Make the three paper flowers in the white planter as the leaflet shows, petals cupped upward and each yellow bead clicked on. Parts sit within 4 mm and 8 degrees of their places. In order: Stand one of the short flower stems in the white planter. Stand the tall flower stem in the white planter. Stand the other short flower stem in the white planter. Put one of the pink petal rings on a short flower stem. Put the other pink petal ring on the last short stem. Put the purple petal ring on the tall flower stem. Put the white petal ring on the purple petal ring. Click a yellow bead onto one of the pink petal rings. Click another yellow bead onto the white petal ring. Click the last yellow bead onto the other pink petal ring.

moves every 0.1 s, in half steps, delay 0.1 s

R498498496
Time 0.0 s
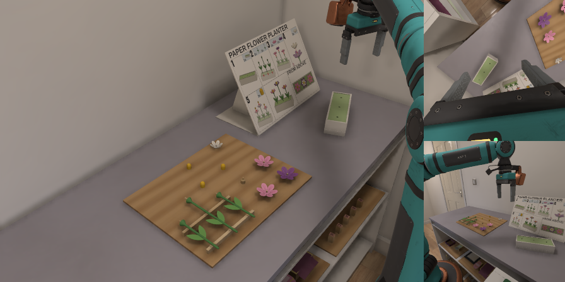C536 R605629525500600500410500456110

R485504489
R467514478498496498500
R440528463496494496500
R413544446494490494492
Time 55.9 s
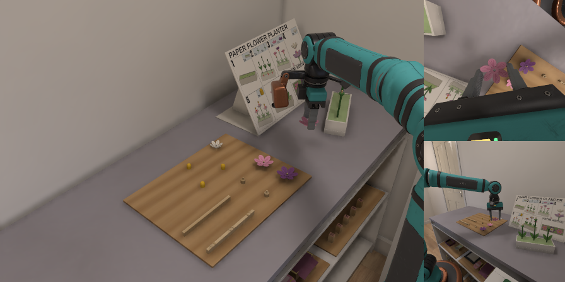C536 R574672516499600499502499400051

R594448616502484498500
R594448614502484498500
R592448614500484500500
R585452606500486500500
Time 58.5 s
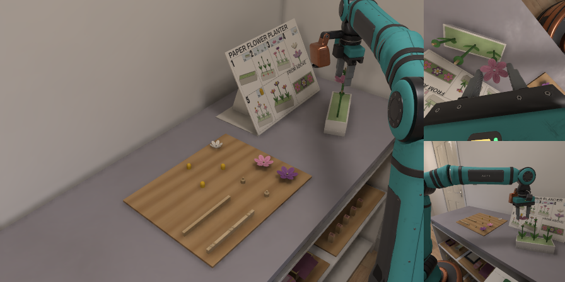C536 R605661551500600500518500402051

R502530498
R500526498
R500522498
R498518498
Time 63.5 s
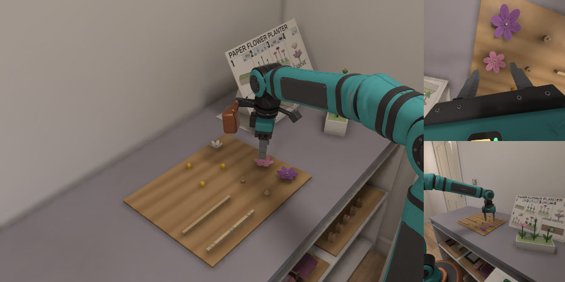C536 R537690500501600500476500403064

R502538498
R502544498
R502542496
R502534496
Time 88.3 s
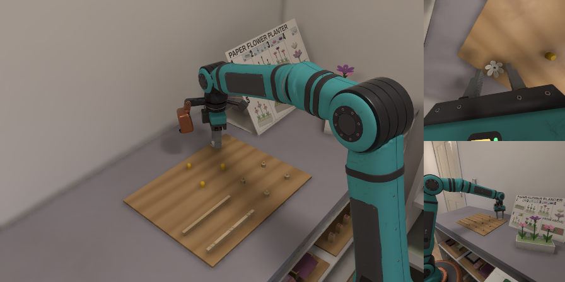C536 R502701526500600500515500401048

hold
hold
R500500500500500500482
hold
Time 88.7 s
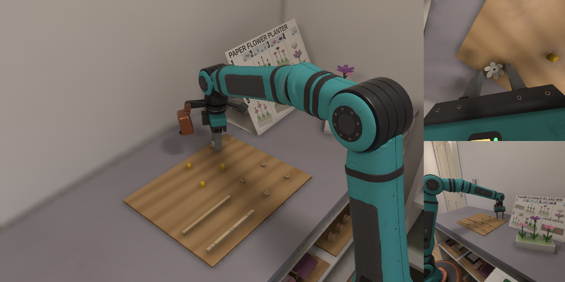C536 R502702526500600500515500401047

hold
hold
R502498498
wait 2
R508472502
R518446505
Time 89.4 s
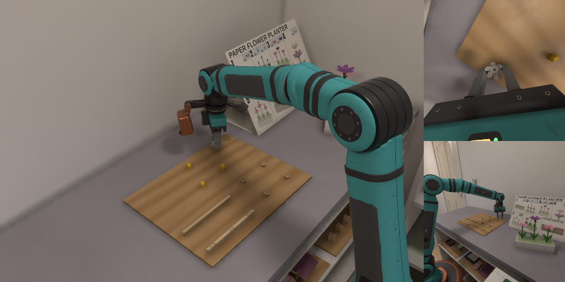C536 R502703526500600500515500401035

R549420518
R579408528500498500500
R606406539
R620406542
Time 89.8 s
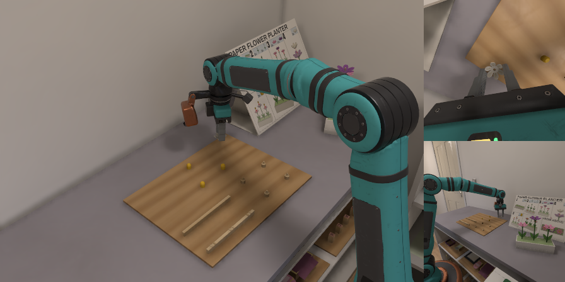C536 R509692529500600500516500401035

R624408544
R626408546
R628410546500498500500
R630412548
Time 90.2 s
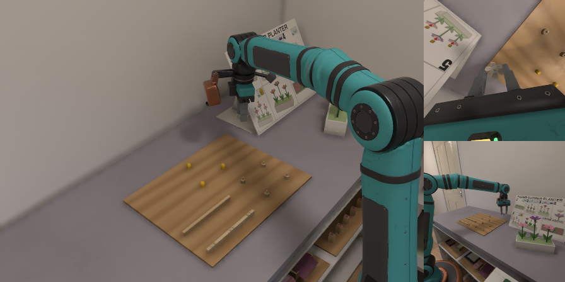C536 R527678536500600500516500401035

R632416548
R635420549
R637426549
R639432549
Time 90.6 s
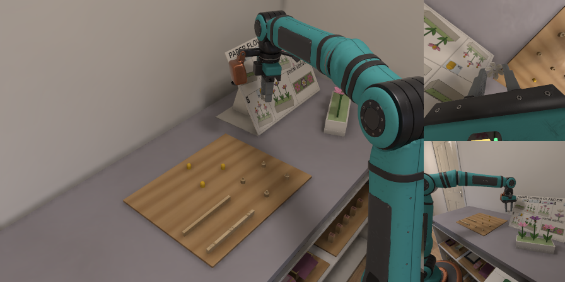C536 R545667543499600500517500401035

R639436549500498498500
R641440551
R643446551
R645450553
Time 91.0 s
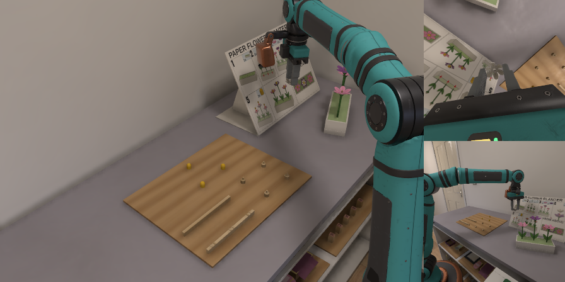C536 R568656552499600499518500402035

R647456553
R645458551502498498500
R639462549
R626466546
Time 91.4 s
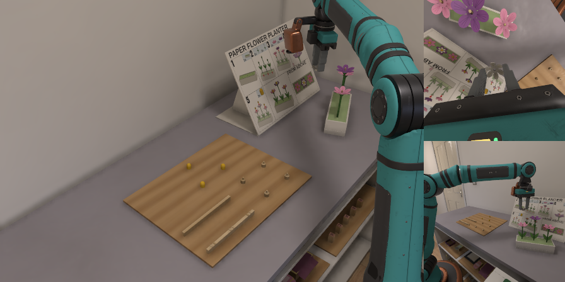C536 R590650561499600500518500402035

R604472537
R579480528
R553484517
R533488510
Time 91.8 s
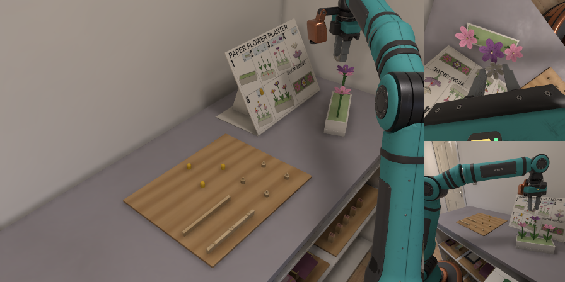C536 R606646567500600500519500402035

R518492505
R508494500500500500500
hold
hold
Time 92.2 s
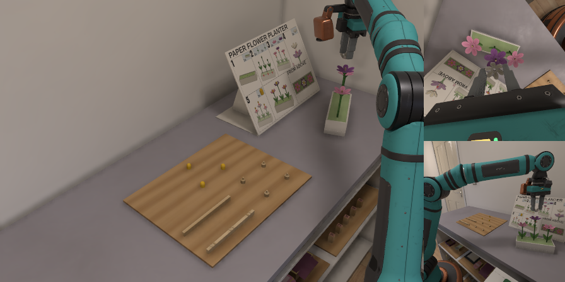C536 R609645568500600500519500402035

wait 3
R498496496
hold
hold
R502510494
R506522490
R507530490500502500500
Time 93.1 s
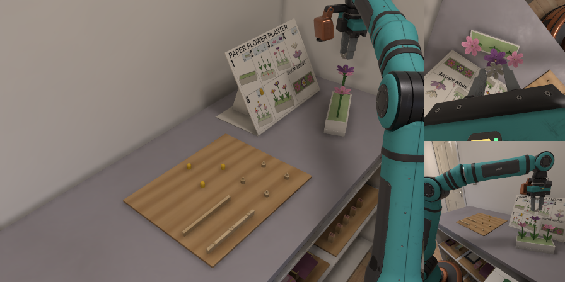C536 R609647568500600500519500402035

R506532492
R504530494
R500528496
R500522498
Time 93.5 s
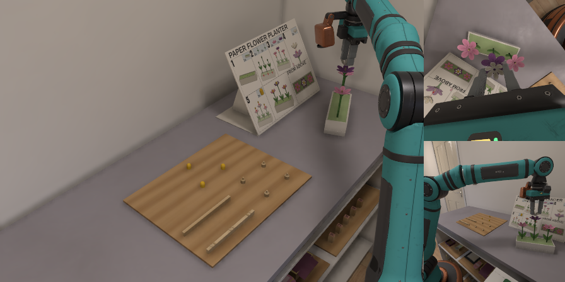C536 R610652567500600500518500402035

R498518498
R500516498
R500514496
hold
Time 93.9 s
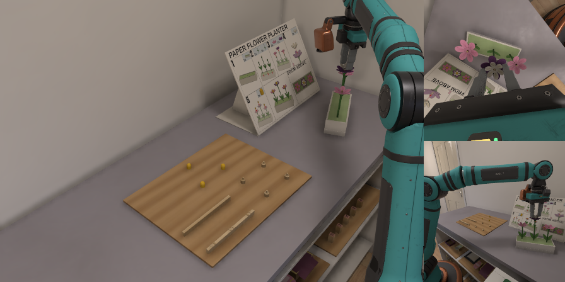C536 R610655567500600500518500402035

hold
R498500498
hold
hold
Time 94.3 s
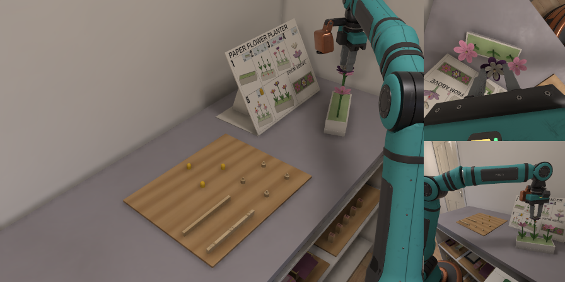C536 R610656567500600500518500402035

hold
R500496498500500500510
hold
hold
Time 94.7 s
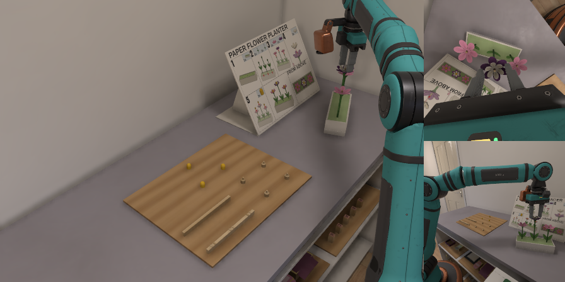C536 R610656567500600500518500402045

hold
R498494496
R492474490502502500500
R479458483502504500500
R450462460502508500500
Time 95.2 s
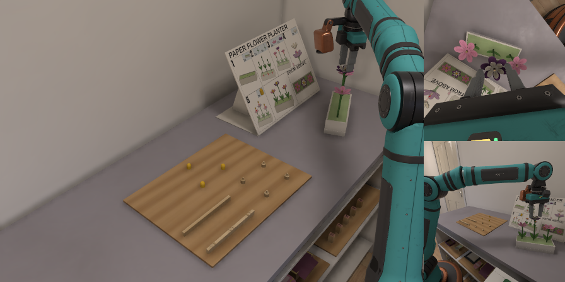C536 R609653566500600500517500401045

R419484438500510500500
R396508419500514500500
R383522410500514500497
R381530408500514500500
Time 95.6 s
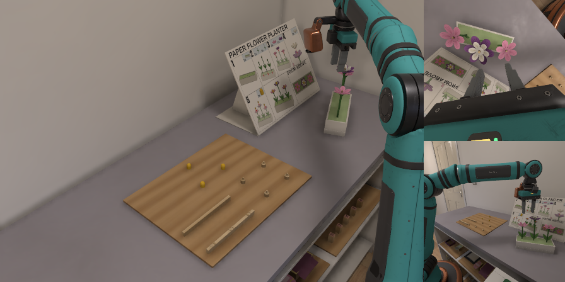C536 R598652558500600500512500401044

R379534408500514500500
R377536408500514500500
R377536408500514500495
R377536408500514502500
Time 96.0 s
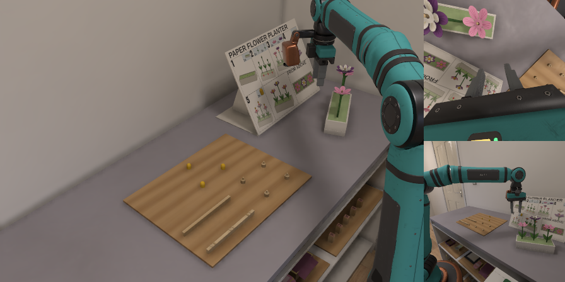C536 R580658544501600500504500400037

R377536406500514502497
R377534406500514502500
R377534406500514502500
R379536408500514502500
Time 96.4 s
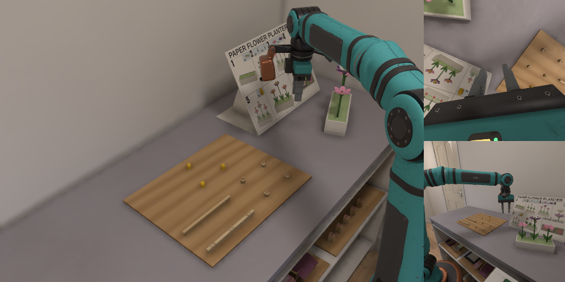C536 R560664529501600500496501400034

R379536408500516502495
R379536408500516502500
R377536408500514500500
R377536406500514500500
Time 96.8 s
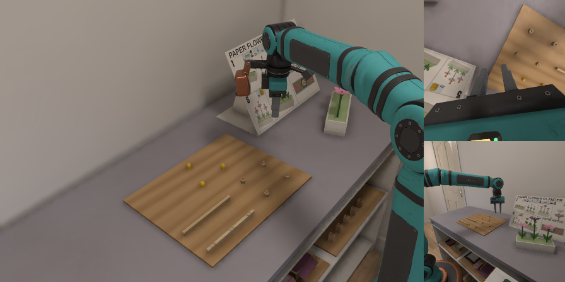C536 R542670515501600501488501401029

R377536408498514502500
R379536408498514502500
R379536408500514502500
R379536408500514502500
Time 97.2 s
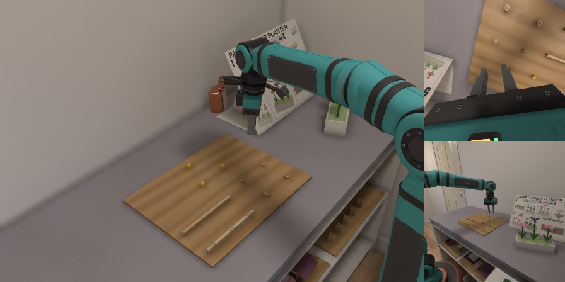C536 R526675503501600500482500402029

R379536408500514502500
R379536408500514502500
R381536410500514502500
R390538415498514502500
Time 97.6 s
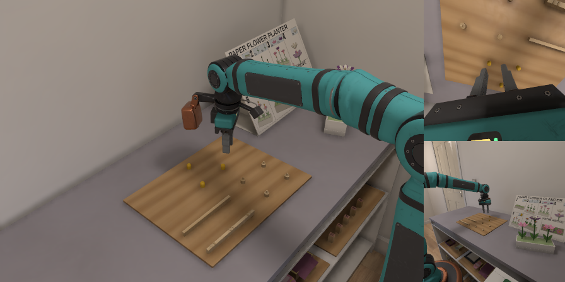C536 R505682487501600501473501404029

R402542427498512502500
R429546447498510502500
R454544466
R477536483500504502500
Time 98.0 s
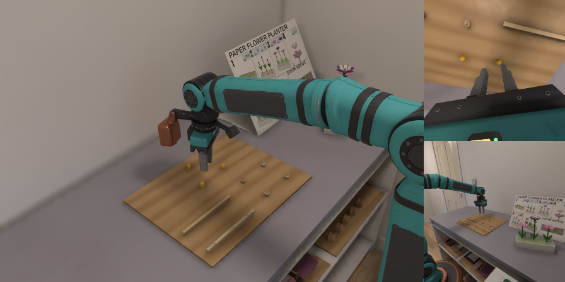C536 R493689478501600500468500405029

R492526492
R498516496500502500500
hold
hold
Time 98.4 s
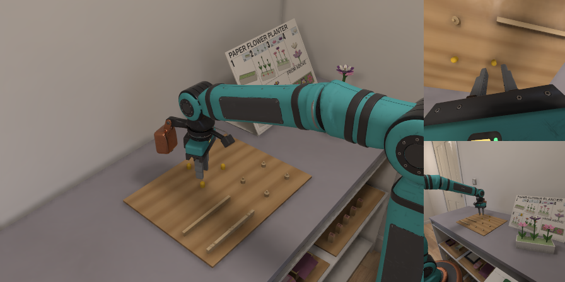C536 R491692477500600500467500406029

R502498500
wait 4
R504498500
hold
hold
R504498500
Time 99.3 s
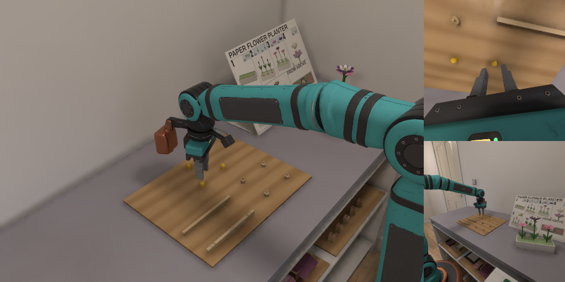C536 R492693477501600500467500406029

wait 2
R502510500
R500522500
R500536500
R500542500500500502500
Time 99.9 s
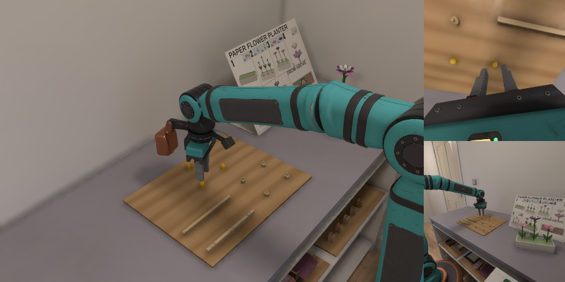C536 R492694477500600500467500406029

R500540500
R502534500
R502524500
R502516500
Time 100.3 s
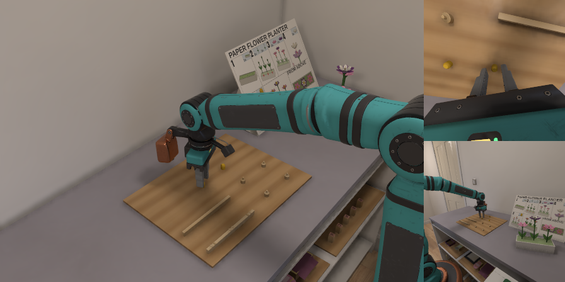C536 R491701477500600500467500406029

hold
R502504500
hold
R502498500500500500471
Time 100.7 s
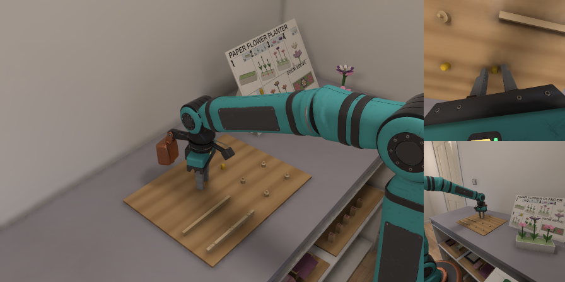C536 R491703478500600500467500406029

hold
hold
R502498498
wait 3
R506474502
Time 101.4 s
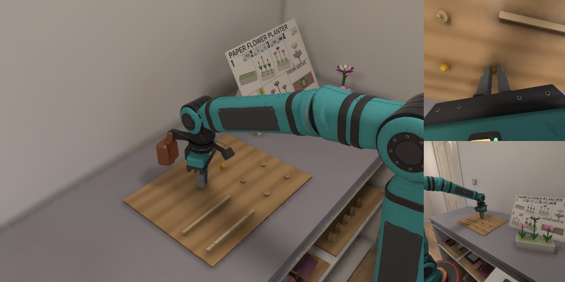C536 R491703478500600500467500406013

R516452509
R543432526
R574426544
R597428561
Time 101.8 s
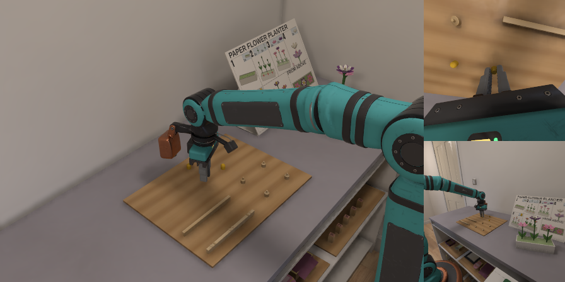C536 R494696479500600500467500406013

R612432569
R618434572
R620434574
R620436574
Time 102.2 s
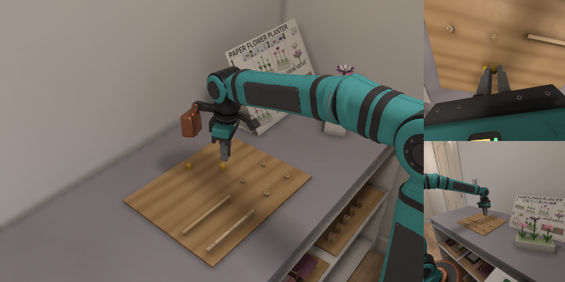C536 R513685491499600500467499406013

R620438574
R622440576
R622444576
R624446576
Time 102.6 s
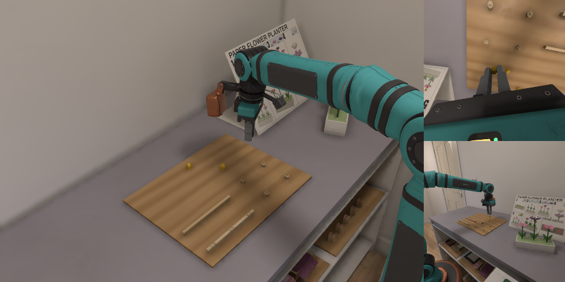C536 R530676503499600500467500406013

R624452576
R626456578
R626460578
R628464580
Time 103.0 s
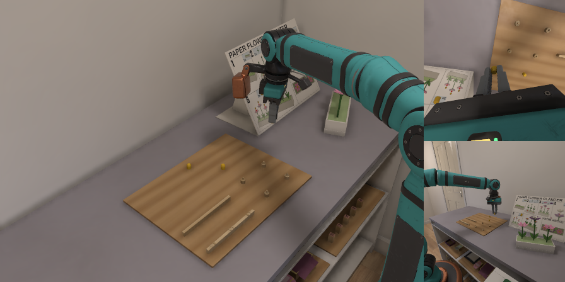C536 R549669515499600500467499406013

R628466580
R630472580
R628476580
R630480582
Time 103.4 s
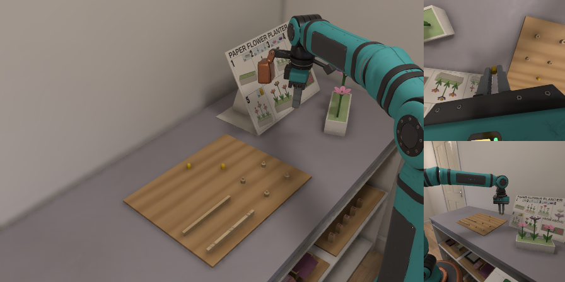C536 R568665527499600500467500406013

R630482580
R630484582
R628486580
R620488574
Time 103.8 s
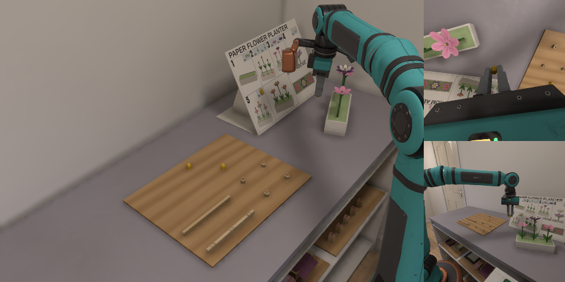C536 R587662540499600500467500406013

R607490567
R585490552
R564492539
R541494524
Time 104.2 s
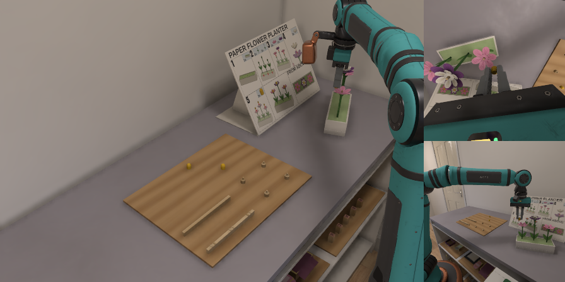C536 R601661549499600500467500406013

R527496515
R514496507
hold
hold
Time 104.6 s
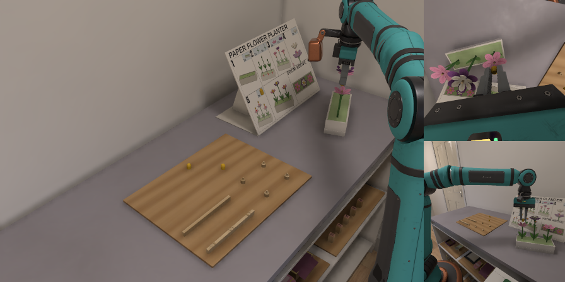C536 R605661552500600500467500406013

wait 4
R496496496
hold
hold
R498498496
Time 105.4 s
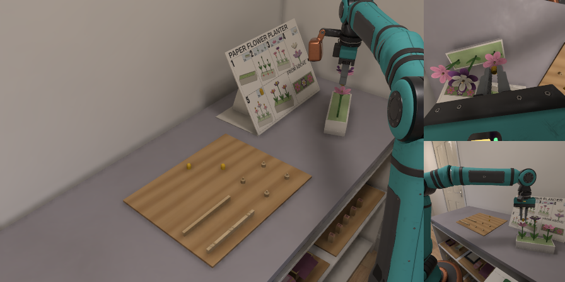C536 R604661552500600500467500406013

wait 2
R500498496
R502502496
R506506494
R506508494
R508508494
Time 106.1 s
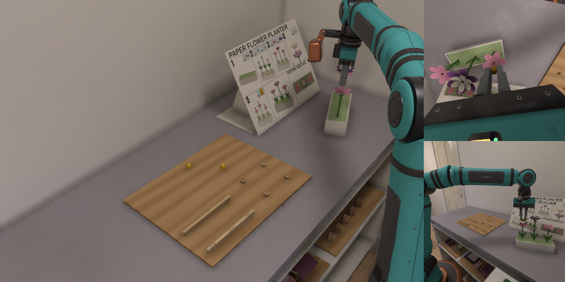C536 R605662551500600500467500406013

R506508494
R506510494
R502510494
R500510496
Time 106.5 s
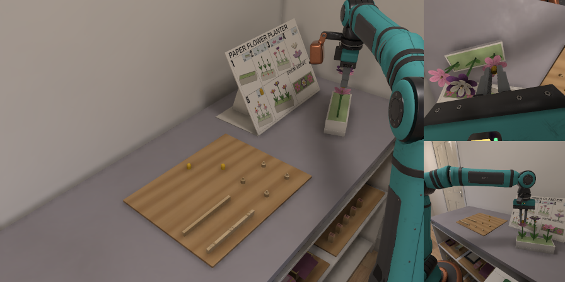C536 R606664551500600500467500406013

R498510498
R496508500
R494508500
R494508500
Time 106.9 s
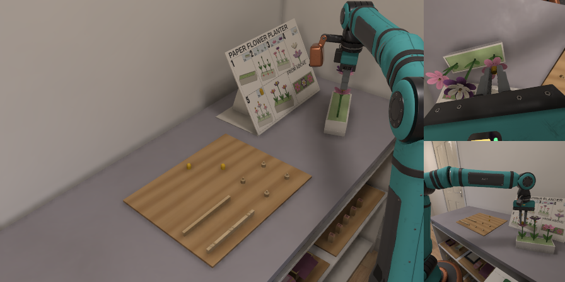C536 R606666551500600500467500406013

R496508500
R498508498
R500508498
R500508496
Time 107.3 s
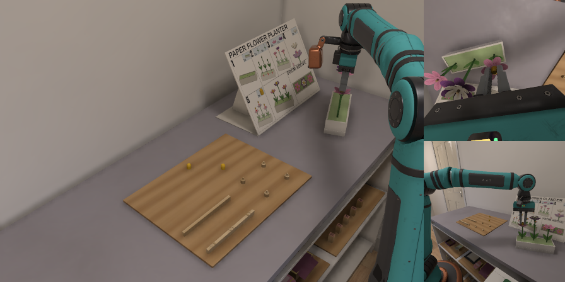C536 R605667551500600500467500406013

R500508496
R500508496
hold
R500498498
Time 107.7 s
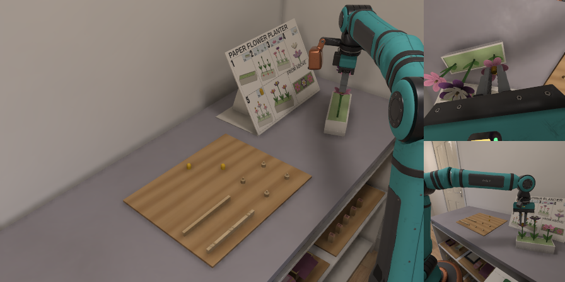C536 R605668551500600500467500406013

hold
R498498498
hold
hold
hold
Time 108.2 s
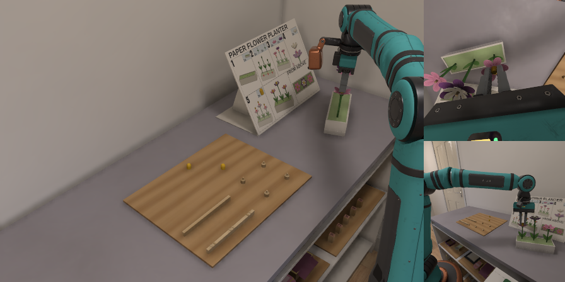C536 R605668551500600500467500406013

R500494496
R502490496
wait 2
R500494498
hold
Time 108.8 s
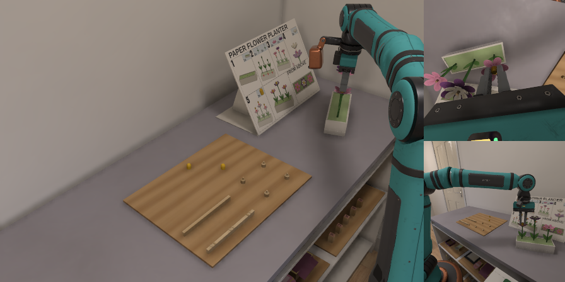C536 R606667551500600500467500406013

hold
R500498498
R500500498
hold
R498500498500500500510
R498500498500500500505
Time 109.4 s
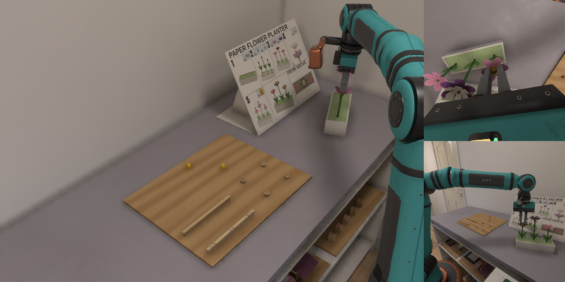C536 R606667551500600500467500406014

R498498498
R500490498
R498480496
R492462492
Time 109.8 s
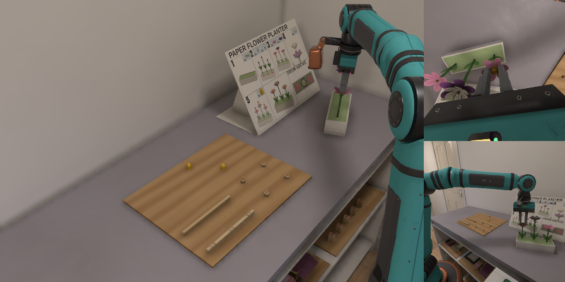C536 R606667551500600500467500406018

R479450487
R448458470
R414480452
R387506437
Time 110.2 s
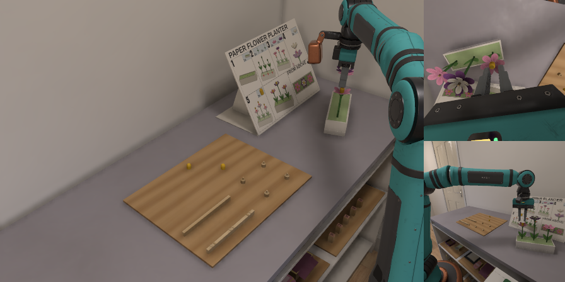C536 R602661549500600500467500406018

R374522430500500500503
R370530428
R368532428500500500500
R366534428
